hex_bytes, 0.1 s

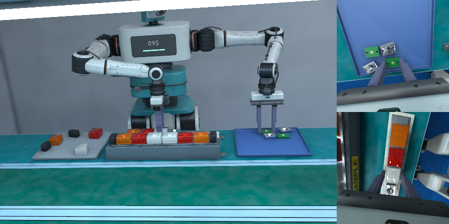R -76 620 1534, 0 100 0, 11 0 99, 53. L 373 638 1514, 0 100 0, -100 0 10, 45. Base. Camera 659, -2 33 94, 100 7 0

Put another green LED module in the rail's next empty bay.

85E7FF79B7FF800872958807843790800800800B98800800800
